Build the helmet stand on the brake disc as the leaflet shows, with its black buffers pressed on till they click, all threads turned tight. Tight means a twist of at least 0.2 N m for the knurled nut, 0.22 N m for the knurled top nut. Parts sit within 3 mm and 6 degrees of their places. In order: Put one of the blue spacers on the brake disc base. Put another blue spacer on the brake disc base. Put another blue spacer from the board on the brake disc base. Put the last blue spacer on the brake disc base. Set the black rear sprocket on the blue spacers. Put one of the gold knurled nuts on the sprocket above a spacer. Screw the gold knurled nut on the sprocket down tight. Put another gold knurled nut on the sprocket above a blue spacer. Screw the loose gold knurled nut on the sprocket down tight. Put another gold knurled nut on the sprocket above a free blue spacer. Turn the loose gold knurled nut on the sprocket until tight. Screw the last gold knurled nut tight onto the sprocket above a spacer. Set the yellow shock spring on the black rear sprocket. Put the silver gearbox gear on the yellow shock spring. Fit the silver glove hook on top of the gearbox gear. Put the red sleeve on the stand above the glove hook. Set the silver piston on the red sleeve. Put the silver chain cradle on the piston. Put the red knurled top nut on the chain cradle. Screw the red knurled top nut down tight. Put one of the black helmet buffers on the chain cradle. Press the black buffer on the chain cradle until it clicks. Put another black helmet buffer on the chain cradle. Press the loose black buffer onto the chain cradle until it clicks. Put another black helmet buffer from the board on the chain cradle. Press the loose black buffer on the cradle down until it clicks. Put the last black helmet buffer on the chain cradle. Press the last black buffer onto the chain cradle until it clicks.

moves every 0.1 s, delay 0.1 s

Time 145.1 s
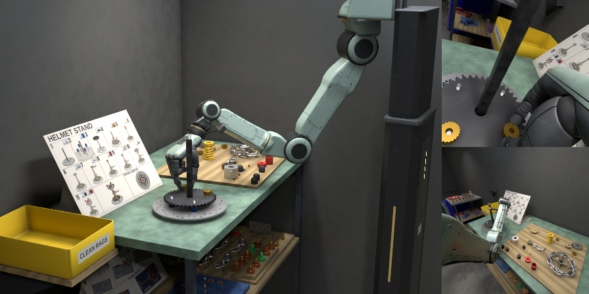C515 R470670751506598483413496451009t521536649i521575650m508554575r486552567e565652795

R502500501500537500500t501518494i503483494
R501501500500537500500
R501500500501537500500t501517495
R502500500501538500500t501520494i503481494
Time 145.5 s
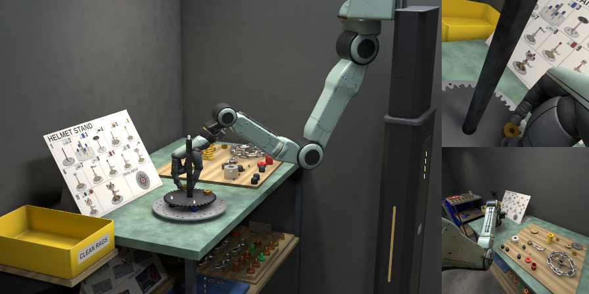C515 R470670751496598482400497506009t520536648i521575650m508554576r486552567e575656790

R502500500501538500500t501523492i503478492
R501500500501531500500
R500500501501517500500t502523493
Ri504479493
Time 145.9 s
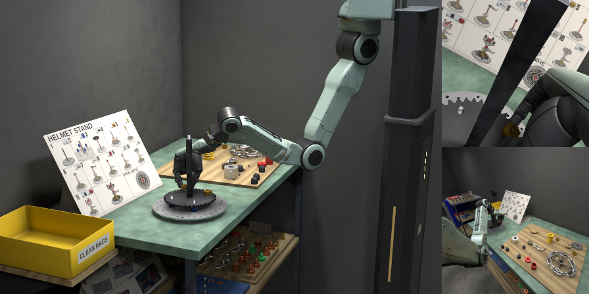C515 R471670751488598487415496552009t520536648i521575650m508554576r486552567e575654782

hold
R500500501t502521493i503481493
R500500500500500500500t501513496i501488496
R500500500500502500500t500502499i500498499
